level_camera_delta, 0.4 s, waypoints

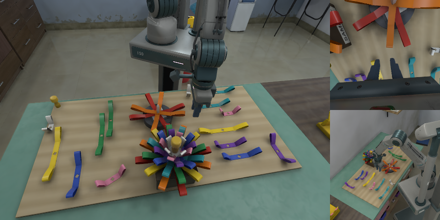R 127 454 418, 0 100 0, -2 0 100, 25. Base. Camera 545, 3 74 68, 100 -4 0

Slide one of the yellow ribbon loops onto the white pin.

R616527476500482500500 B500500500
